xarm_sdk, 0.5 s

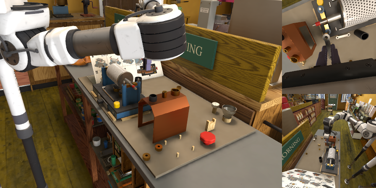R 611 165 209, 0 0 -100, -20 98 0, 12. Base. Camera 395 -601 494, 22 86 -46, 97 -24 2
arm.set_servo_cartesian([610.5, 164.8, 208.8, -179.8, 0.2, -168.5])
arm.set_gripper_position(92)
base.move(0.0, 0.0, 0.0)

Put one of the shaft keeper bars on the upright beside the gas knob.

arm.set_servo_cartesian([546.4, 154.7, 194.2, -179.7, -0.5, -163.8])
arm.set_gripper_position(0)
base.move(-0.1, 0.0, 0.0)
